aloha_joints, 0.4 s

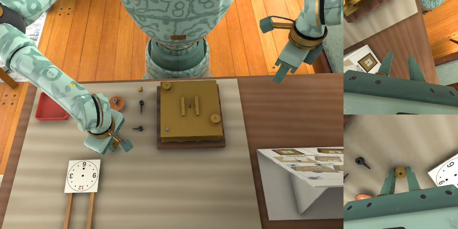R joints 108 37 -106 90 -116 91 -37, 575 -201 25, 0 -1 -100, 90 -44 0, 26. L joints 124 61 -96 123 -115 115 -103, 446 262 175, 1 0 -100, -80 60 -1, 36. Torso joints 188. Base. Camera 818 -17 706, -44 -2 -90, 2 100 -3
[2.166, 1.072, -1.667, 2.153, -2.012, 2.006, -1.799, 0.33, 1.877, 0.640, -1.842, 1.575, -2.016, 1.581, -0.651, 0.23, 0.188, 0.000, 0.000, 0.000]

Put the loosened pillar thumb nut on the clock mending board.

[2.167, 1.072, -1.667, 2.153, -2.012, 2.007, -1.799, 0.33, 1.878, 0.642, -1.842, 1.576, -2.016, 1.582, -0.651, 0.32, 0.188, 0.000, 0.000, 0.000]
